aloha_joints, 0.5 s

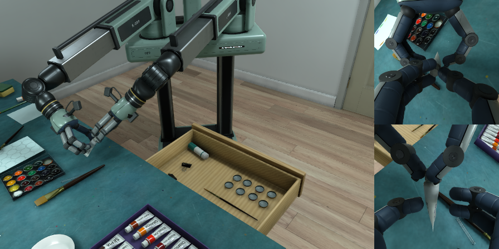R joints 34 79 208 49 -85 -39, 656 -360 176, 39 65 -65, 91 -18 37, 31, tips 0 -25 129, 12 23 131, -12 23 131. L joints -30 82 222 45 -54 -12, 640 -330 210, 16 -75 -65, -87 20 -45, 1, tips 0 10 145, 12 -8 147, -12 -8 146. Torso joints 589. Camera 1404 -72 734, -83 1 -55, 5 100 -5
[-0.522, 1.436, 0.222, 0.782, -0.936, -0.216, 0.01, 0.000, 0.010, 0.145, 0.012, -0.008, 0.147, -0.012, -0.008, 0.146, 0.597, 1.380, 0.208, 0.861, -1.484, -0.689, 0.24, 0.000, -0.025, 0.129, 0.012, 0.023, 0.131, -0.012, 0.023, 0.131, 0.589]

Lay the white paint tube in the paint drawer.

[-0.525, 1.440, 0.223, 0.780, -0.939, 0.993, 0.00, 0.000, 0.005, 0.143, 0.012, -0.005, 0.145, -0.012, -0.003, 0.144, 0.597, 1.380, 0.208, 0.861, -1.484, -0.690, 0.24, 0.000, -0.025, 0.130, 0.012, 0.023, 0.131, -0.012, 0.024, 0.131, 0.589]
